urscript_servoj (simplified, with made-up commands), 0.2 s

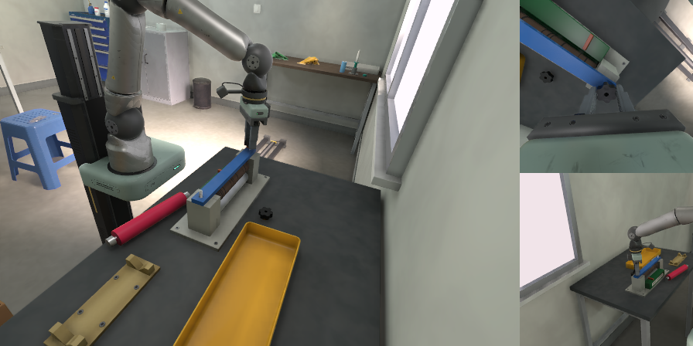R joints 1 9 6 106 -1 65 -35, 479 37 934, 0 0 -100, -65 76 0, 35. Torso joints 353. Camera 738 -616 1270, -27 80 -53, 92 37 10
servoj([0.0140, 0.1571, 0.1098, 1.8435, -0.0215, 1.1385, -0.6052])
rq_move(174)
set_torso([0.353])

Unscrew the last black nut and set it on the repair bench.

servoj([0.0531, 0.1575, 0.1527, 1.8440, -0.0271, 1.1379, -1.0708])
rq_move(197)
